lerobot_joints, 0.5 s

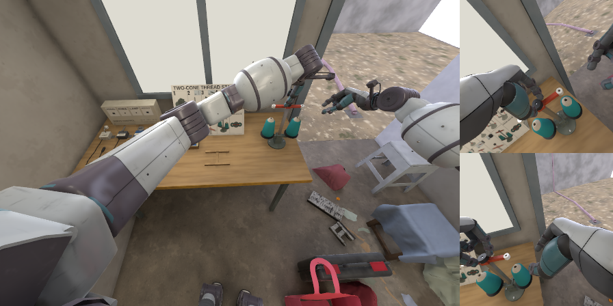R joints 66 53 -58 80 83 -38 40, 851 -300 282, 12 66 -74, 98 -17 0, 20, tips 21 30 153, 23 86 154, 8 54 93. L joints 76 5 -62 70 27 -85 57, 849 -129 290, 0 1 -100, -100 -7 0, 1, tips 6 -43 153, 37 -72 155, 9 -55 87. Torso joints 558. Base. Camera 116 15 752, 61 13 -78, 20 -98 0
{"right_j1.pos": 66.3, "right_j2.pos": 52.9, "right_j3.pos": -58.1, "right_j4.pos": 80.4, "right_j5.pos": 83.2, "right_j6.pos": -38.4, "right_j7.pos": 40.4, "right_grip.pos": 17, "right_thumb_x.pos": 21.4, "right_thumb_y.pos": 29.7, "right_thumb_z.pos": 152.9, "right_index_x.pos": 22.7, "right_index_y.pos": 86.0, "right_index_z.pos": 154.4, "right_middle_x.pos": 8.4, "right_middle_y.pos": 54.2, "right_middle_z.pos": 92.6, "left_j1.pos": 76.4, "left_j2.pos": 4.8, "left_j3.pos": -61.7, "left_j4.pos": 70.0, "left_j5.pos": 27.0, "left_j6.pos": -84.7, "left_j7.pos": 56.5, "left_grip.pos": 1, "left_thumb_x.pos": 6.1, "left_thumb_y.pos": -42.5, "left_thumb_z.pos": 152.6, "left_index_x.pos": 36.7, "left_index_y.pos": -72.4, "left_index_z.pos": 155.0, "left_middle_x.pos": 9.1, "left_middle_y.pos": -55.2, "left_middle_z.pos": 87.3, "t1.pos": 558.0, "forward.pos": 0.0, "left.pos": 0.0, "turn_left.pos": 0.0}

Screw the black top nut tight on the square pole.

{"right_j1.pos": 66.3, "right_j2.pos": 52.9, "right_j3.pos": -58.1, "right_j4.pos": 80.5, "right_j5.pos": 83.1, "right_j6.pos": -38.4, "right_j7.pos": 40.4, "right_grip.pos": 17, "right_thumb_x.pos": 21.6, "right_thumb_y.pos": 29.5, "right_thumb_z.pos": 152.9, "right_index_x.pos": 22.6, "right_index_y.pos": 85.7, "right_index_z.pos": 154.3, "right_middle_x.pos": 8.4, "right_middle_y.pos": 54.5, "right_middle_z.pos": 92.2, "left_j1.pos": 76.4, "left_j2.pos": 4.9, "left_j3.pos": -61.7, "left_j4.pos": 70.1, "left_j5.pos": 27.0, "left_j6.pos": -84.7, "left_j7.pos": 56.5, "left_grip.pos": 8, "left_thumb_x.pos": 7.7, "left_thumb_y.pos": -35.0, "left_thumb_z.pos": 152.6, "left_index_x.pos": 37.0, "left_index_y.pos": -78.8, "left_index_z.pos": 155.1, "left_middle_x.pos": 9.1, "left_middle_y.pos": -55.2, "left_middle_z.pos": 86.5, "t1.pos": 557.9, "forward.pos": 0.1, "left.pos": 0.1, "turn_left.pos": 0.0}
